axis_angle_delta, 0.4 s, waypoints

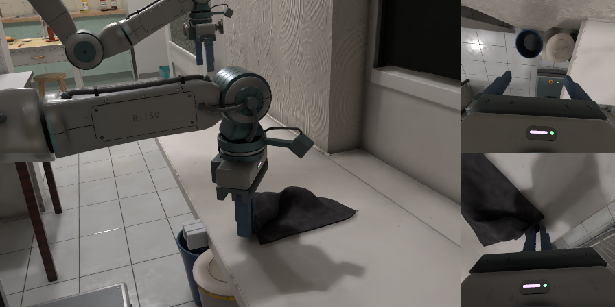R 458 -474 831, 0 0 -100, -60 -80 0, 9. L 600 239 951, 0 0 -100, 0 -100 0, 110. Camera 275 -995 1185, 28 88 -39, 94 -32 -6

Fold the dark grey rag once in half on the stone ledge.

right position: -0.9 -1.2 -0.1; rotation: 0.02 -0.49 0.87 0.5; gripper: 4.0
left position: -0.1 0.0 0.1; rotation: -0.01 -0.99 0.13 0.1
